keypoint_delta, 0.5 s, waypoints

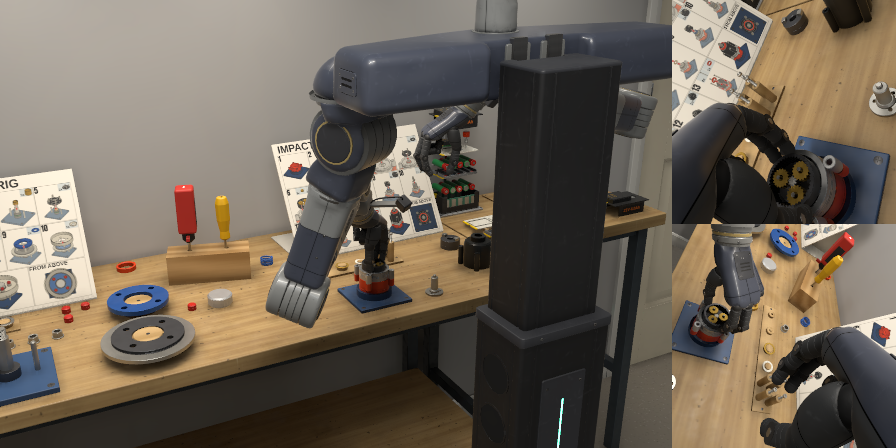R 220 490 1621, 1 100 -1, -99 1 -11, 32, tips 15 24 125, 24 70 125, 6 71 125, -10 40 66, -22 39 60. L 67 657 1497, -1 100 0, -34 -1 -94, 47, tips 16 -14 124, 24 -76 126, 6 -76 125, -10 -43 56, -22 -42 51. Base. Camera 743, -1 36 93, 100 2 0

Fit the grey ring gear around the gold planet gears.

R489599435506500497496500503t500499500i501500500m500500500r499500500l500500500 L501496500494500485505500515t499507500i500490500m500491500r500504504l501503503 B500500500
